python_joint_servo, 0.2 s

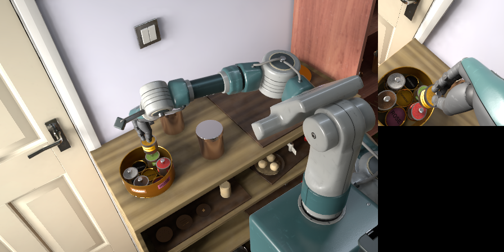R joints 102 8 -87 87 -114 84 -108, 577 141 169, 0 0 -100, 99 12 0, 5, tips 15 34 124, 24 51 126, 6 56 125, -10 42 58, -21 41 53. Torso joints 569. Base. Camera -173 320 900, 67 -28 -69, -51 -85 -14
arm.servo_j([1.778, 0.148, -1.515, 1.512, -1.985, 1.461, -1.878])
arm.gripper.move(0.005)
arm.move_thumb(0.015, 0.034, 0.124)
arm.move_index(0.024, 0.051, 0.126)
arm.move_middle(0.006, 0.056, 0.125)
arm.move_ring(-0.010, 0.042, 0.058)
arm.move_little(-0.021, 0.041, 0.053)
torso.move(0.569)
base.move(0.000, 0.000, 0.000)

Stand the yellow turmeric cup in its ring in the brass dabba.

arm.servo_j([1.737, 0.096, -1.549, 1.488, -2.033, 1.415, -1.856])
arm.gripper.move(0.000)
arm.move_thumb(0.016, 0.041, 0.122)
arm.move_index(0.023, 0.048, 0.125)
arm.move_middle(0.006, 0.051, 0.123)
arm.move_little(-0.022, 0.041, 0.054)
